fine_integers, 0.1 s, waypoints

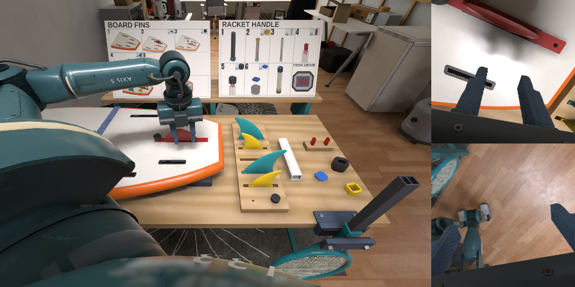R 424 -416 327, 0 0 -100, 0 -100 0, 110. L 362 389 128, 0 0 -100, 76 -65 0, 38. Base. Head 39 43. Camera 94 52 499, 57 46 -68, 63 -78 0
42419,-41598,32677,31411,5,-4,11000,36174,38932,12753,-28509,-13088,-29,3820,0,0,0,6823,7508

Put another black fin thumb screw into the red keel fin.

42434,-41615,32706,31418,5,-1,11000,38418,26158,13325,-23207,-21191,-35,3820,-8,-8,1,6735,7488
